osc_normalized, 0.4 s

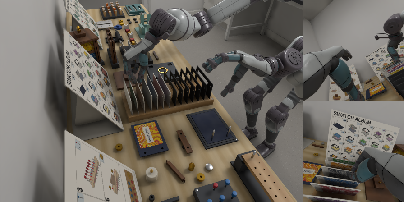R 976 -92 108, 12 28 -95, 93 -37 1, 0, tips 22 48 153, 25 69 155, 9 54 93. L 795 173 217, 81 -13 -57, -56 10 -82, 119, tips 21 22 147, 30 -138 148, 6 -139 149. Base. Camera 1244 590 650, -33 -66 -67, -89 45 -1

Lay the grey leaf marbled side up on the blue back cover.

[0.000, 0.000, 0.000, 0.000, 0.000, 0.000, 0.99, 0.013, 0.108, -0.041, 0.017, -0.094, -0.043, 0.000, -0.007, -0.031, 0.000, 0.000, 0.000, 0.000, 0.000, 0.000, -1.00, 0.000, 0.000, 0.000, 0.000, 0.000, 0.000, 0.000, 0.000, 0.000, 0.000, 0.000, 0.000]
